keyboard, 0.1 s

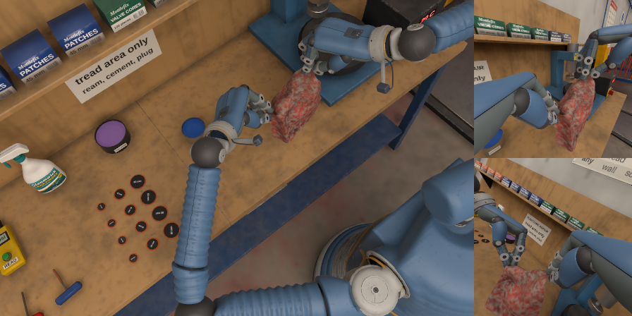R 123 959 746, -37 91 19, -77 -41 48, 0, tips 21 65 197, 37 79 199, 7 80 198, -22 81 194. L -12 1055 655, 53 80 28, 18 22 -96, 0, tips 25 -66 198, 38 -87 202, 8 -79 199, -22 -80 194. Camera 2170, -8 90 43, 100 9 0

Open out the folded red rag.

R> d4 f4 e1 j1 L> a2 r7 s5 i1 q3 j2
